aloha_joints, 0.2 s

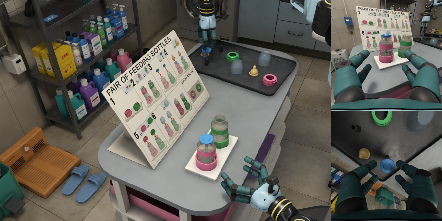R joints 91 96 -96 78 91 -84 -108, 348 -634 112, 0 0 -100, 0 100 0, 39, tips 19 -28 131, 19 27 131, -19 27 131, -19 -27 131. L joints 9 50 -49 107 -10 23 138, 437 44 79, 46 -89 0, -89 -46 0, 72, tips 19 44 131, 19 -44 131, -19 -44 131, -19 44 131. Torso joints 747. Base. Camera 680 620 832, -8 -76 -64, -98 16 -7
[0.153, 0.870, -0.847, 1.866, -0.180, 0.404, 2.401, 0.64, 0.019, 0.044, 0.131, 0.019, -0.044, 0.131, -0.019, -0.044, 0.131, -0.019, 0.044, 0.131, 1.586, 1.680, -1.683, 1.360, 1.591, -1.474, -1.892, 0.35, 0.019, -0.028, 0.131, 0.019, 0.027, 0.131, -0.019, 0.027, 0.131, -0.019, -0.027, 0.131, 0.747, 0.000, 0.000, 0.000]

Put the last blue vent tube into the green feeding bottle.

[0.154, 0.870, -0.847, 1.866, -0.180, 0.403, 2.401, 0.65, 0.019, 0.045, 0.131, 0.019, -0.044, 0.131, -0.019, -0.044, 0.131, -0.019, 0.044, 0.131, 1.557, 1.670, -1.716, 1.349, 1.609, -1.415, -1.895, 0.35, 0.019, -0.028, 0.131, 0.019, 0.027, 0.131, -0.019, 0.027, 0.131, -0.019, -0.027, 0.131, 0.747, 0.000, 0.000, 0.000]
